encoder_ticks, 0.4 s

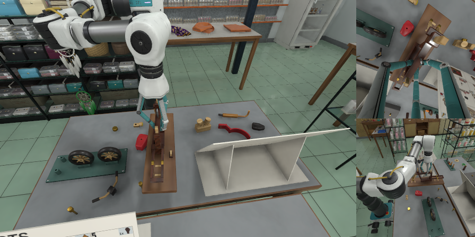R joints 87 11 -82 80 85 -97 -17, 632 49 1006, -1 0 -100, 7 100 0, 7, tips 0 -10 200, 8 7 199, -8 7 199. Torso joints 396. Base. Camera 1018 71 1411, -71 9 -69, 12 99 0
3035,2171,1119,2961,3011,947,1850,7,0,-10,200,8,7,199,-8,7,199,396,0,0,2048

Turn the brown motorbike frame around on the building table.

3075,2150,1118,2850,3030,940,1763,3,0,9,193,6,-5,196,-6,-5,196,394,0,0,2048
